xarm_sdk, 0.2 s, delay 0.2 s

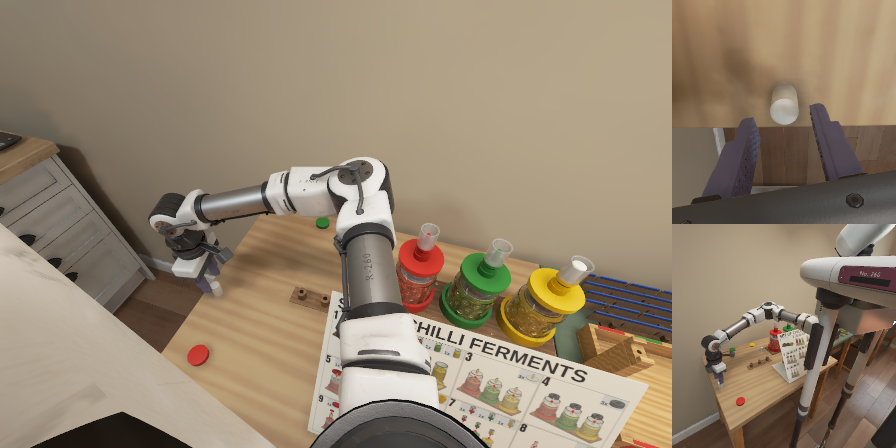R 419 505 60, 1 0 -100, -91 -42 -1, 40. Base. Camera 239 41 670, 59 35 -73, 51 -86 0
arm.set_servo_cartesian([419.5, 505.0, 59.8, -179.6, 0.0, -65.1])
arm.set_gripper_position(311)
base.move(0.0, 0.0, 0.0)

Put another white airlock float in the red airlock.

arm.set_servo_cartesian([421.9, 502.5, 47.7, -179.6, 0.1, -65.1])
base.move(-0.2, -0.1, 0.0)
